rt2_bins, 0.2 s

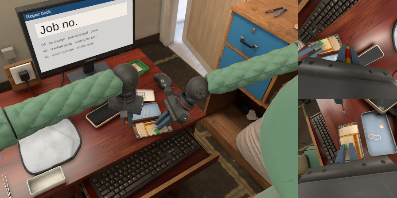R 608 -192 29, 16 65 -74, 97 -25 0, 13. L 649 -75 78, 0 -1 -100, 71 70 0, 13. Base. Camera 95 211 824, 58 -40 -71, -53 -85 4

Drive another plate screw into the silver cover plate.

0 128 127 125 128 128 128 225 126 115 127 128 127 206 255 128 128 128
